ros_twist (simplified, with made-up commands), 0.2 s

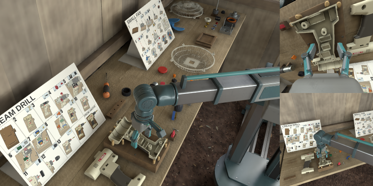R 532 -537 77, 0 0 -100, 96 -28 0, 66. Base. Camera 1135 -275 920, -67 -31 -67, -46 89 5

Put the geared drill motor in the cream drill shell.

twist: {linear: {x: -0.004, y: -0.003, z: 0.089}, angular: {x: 0.00, y: 0.00, z: -0.04}}
gripper: {position: 0.054}
cmd_vel: {linear: {x: 0.000, y: 0.000}, angular: {z: 0.00}}
